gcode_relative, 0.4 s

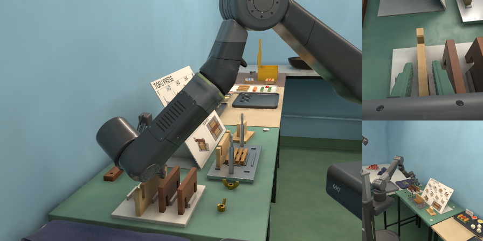R 613 -178 69, -36 -68 -64, -88 47 0, 28. Base. Camera 698 679 438, -17 -95 -26, -98 19 -3

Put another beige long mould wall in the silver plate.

G91 G1 X-0.4 Y0.1 Z0.0 A0.0 B0.0 C0.0 S0.3
